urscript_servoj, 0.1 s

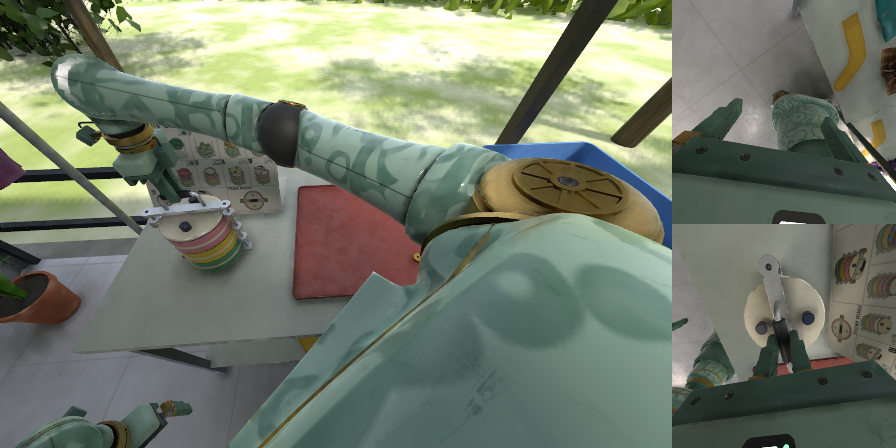R joints 88 7 -66 48 112 -125 32, 615 -102 1038, 1 1 -100, 75 -66 0, 17. L joints 2 5 -9 112 56 -136 61, 343 218 769, 0 0 -100, 0 -100 0, 110. Torso joints 355. Base. Head -50 52. Camera 109 -58 1385, 40 -47 -78, -76 -65 0
servoj([1.5335, 0.1273, -1.1536, 0.8452, 1.9628, -2.1845, 0.5653]) # right
rq_move(216) # right
servoj([0.0289, 0.0945, -0.1500, 1.9553, 0.9754, -2.3724, 1.0725]) # left
rq_move(0) # left
set_torso([0.355])
set_base([0.000, 0.000, 0.0000])
set_head([-0.8662, 0.8993])

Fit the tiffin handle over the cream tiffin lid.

servoj([1.5275, 0.1258, -1.1531, 0.8423, 1.9515, -2.1753, 0.5571]) # right
rq_move(236) # right
set_base([0.000, 0.000, 0.0001])
